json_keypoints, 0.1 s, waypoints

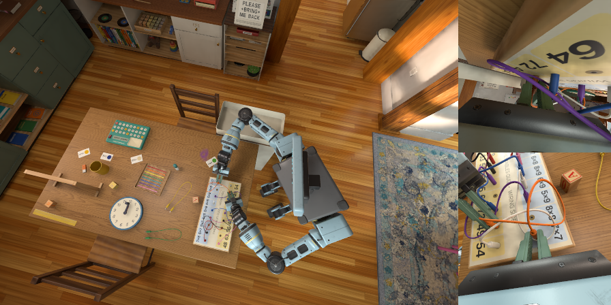R 513 -256 71, 40 54 -74, 81 -58 1, 12. L 470 -151 65, -6 -83 -55, 100 -8 1, 12. Base. Camera 591 8 1417, -16 -31 -94, -93 37 4
{"right": {"points": [465.4, -321.0, 159.7, 500.3, -246.7, 70.8, 526.1, -265.1, 71.1]}, "left": {"points": [477.1, -51.1, 131.9, 485.7, -152.0, 65.5, 454.2, -149.5, 65.1]}, "base": [0.0, 0.0, 0.000]}

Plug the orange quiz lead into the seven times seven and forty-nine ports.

{"right": {"points": [466.0, -322.0, 155.3, 504.0, -251.9, 65.1, 520.3, -263.5, 65.1]}, "left": {"points": [478.9, -52.0, 122.9, 480.5, -150.7, 53.9, 460.6, -149.0, 54.0]}, "base": [-0.6, -0.5, 0.000]}
